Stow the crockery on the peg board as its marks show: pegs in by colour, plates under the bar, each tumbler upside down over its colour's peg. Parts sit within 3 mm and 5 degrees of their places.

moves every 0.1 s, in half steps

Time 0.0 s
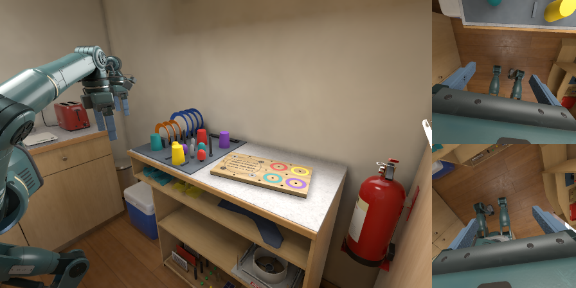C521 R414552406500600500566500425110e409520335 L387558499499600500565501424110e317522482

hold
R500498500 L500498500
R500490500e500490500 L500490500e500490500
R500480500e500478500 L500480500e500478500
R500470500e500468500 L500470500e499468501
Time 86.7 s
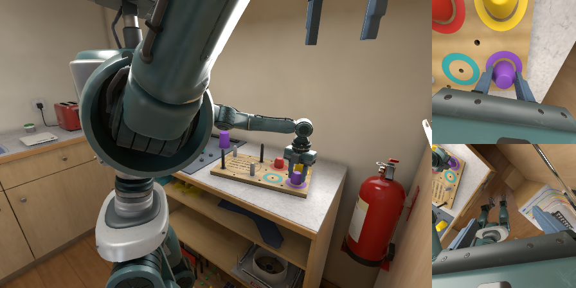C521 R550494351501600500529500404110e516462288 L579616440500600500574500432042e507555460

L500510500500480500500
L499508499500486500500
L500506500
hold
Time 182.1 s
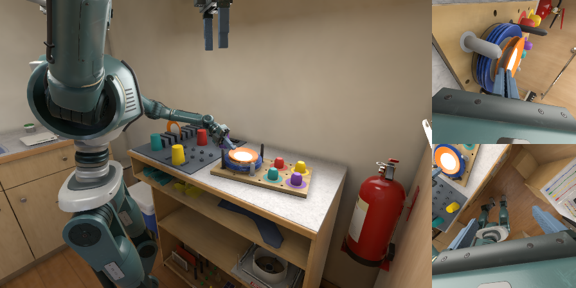C521 R499494392501600500529500404110e465462329 L519606493559549436533413463002e414563535

hold
hold
L500498500500500500510
L500498500500500500506
L497500503
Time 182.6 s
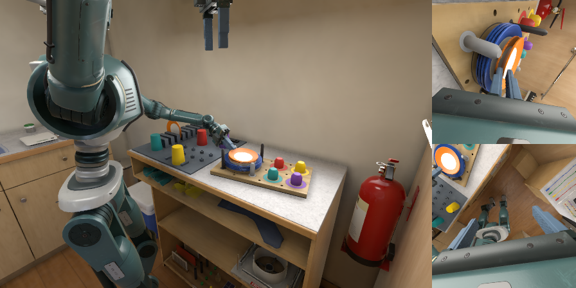C521 R499494392501600500529500404110e465462329 L519606493559550436533413463008e414562535

L493500507
L486494517
L474488528
L464478540
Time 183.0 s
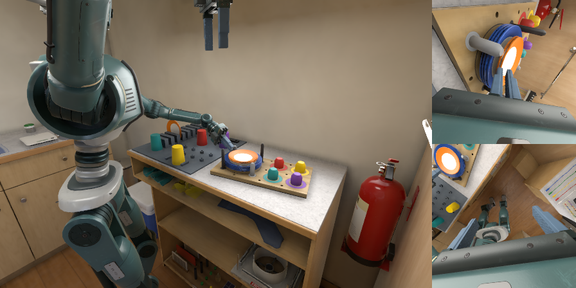C521 R499494392501600500529500404110e465462329 L516604497559549436533413463007e411561537

L458464543
L458458543504502501500e461458532
L458464540510506504500
L463472536518510505500
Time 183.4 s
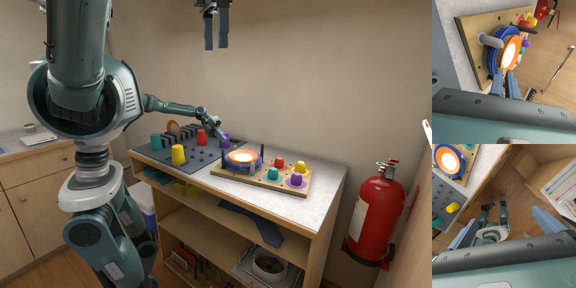C521 R499493392501600500529500404110e465462329 L508597506557552437533415459007e403554543

L464488532527514508500
L463496530531516509500
L461500532534516509500
L460500533535514508500
